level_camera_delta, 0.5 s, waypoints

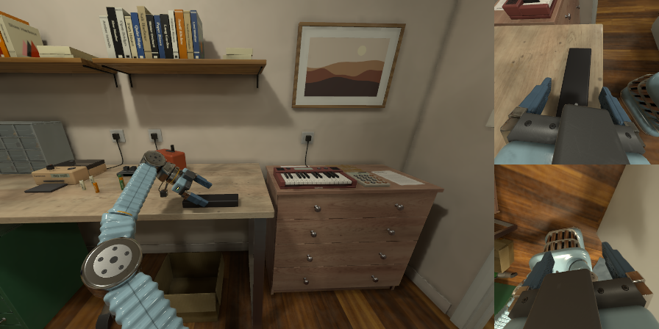R 493 289 -31, 0 100 0, 52 0 -85, 94. L -164 321 587, 76 62 18, 3 24 -97, 94. Camera 374, 0 32 95, 100 0 0

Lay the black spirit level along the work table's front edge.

R500500499500500500500 L490441422500500500500
